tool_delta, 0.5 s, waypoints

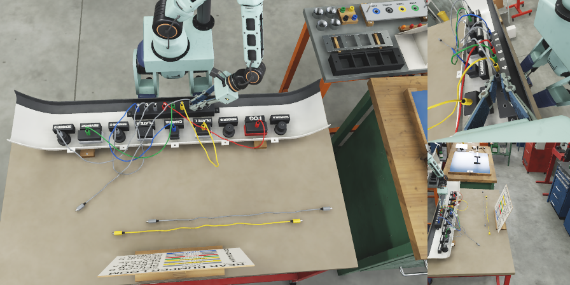R -6 1312 752, -71 70 -6, -8 1 100, 13. Base. Camera 1397, 4 91 41, 100 -5 0

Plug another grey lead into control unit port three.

R491500508500499500487 B500500500
